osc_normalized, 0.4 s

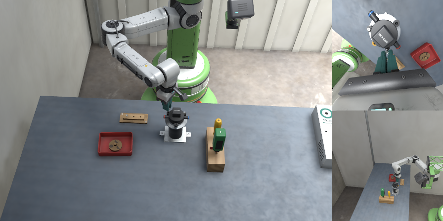R 745 -73 1035, 0 0 -100, 87 -50 0, 8. Base. Camera 1807 -57 2344, -62 -1 -78, -4 100 2

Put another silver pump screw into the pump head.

[0.000, -0.004, -0.052, 0.000, 0.000, 0.000, 1.00, 0.000, 0.000, 0.000]
